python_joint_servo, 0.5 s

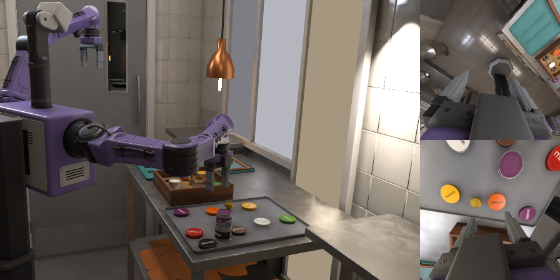R joints 118 89 66 110 54 114 -95, 428 -442 99, 1 0 -100, -98 19 -1, 64. L joints 160 5 -4 51 51 -141 48, 499 309 472, 0 0 -100, 0 -100 0, 94. Torso joints 765. Base. Camera -670 -1158 561, 80 55 -22, 57 -82 4
right.servo_j([2.054, 1.555, 1.160, 1.926, 0.946, 1.987, -1.659])
right.gripper.move(0.064)
left.servo_j([2.799, 0.081, -0.078, 0.887, 0.898, -2.455, 0.832])
left.gripper.move(0.094)
torso.move(0.765)
base.move(0.000, 0.000, 0.000)

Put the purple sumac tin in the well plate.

right.servo_j([1.965, 1.874, 1.285, 1.982, 0.782, 2.099, -1.971])
left.servo_j([2.794, 0.081, -0.078, 0.878, 0.902, -2.461, 0.837])
